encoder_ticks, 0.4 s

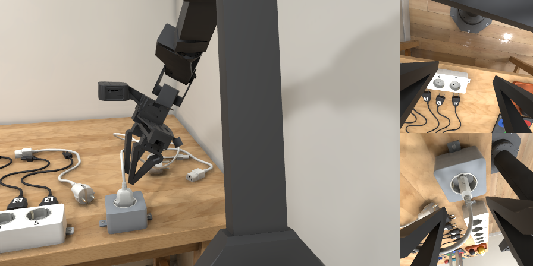R joints -1 20 100 30 71 -110, 456 -379 98, -11 47 -88, -99 -14 5, 48. L joints 64 39 38 2 104 65, 285 -3 220, -3 0 -100, -1 100 0, 66. Camera -122 -383 369, 92 -20 -33, -20 -98 2
2040,2271,3182,2386,2854,793,48,2775,2493,2478,2068,3233,2783,66

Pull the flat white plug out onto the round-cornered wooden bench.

2036,2271,3249,2433,2767,740,48,2775,2493,2478,2068,3233,2783,66
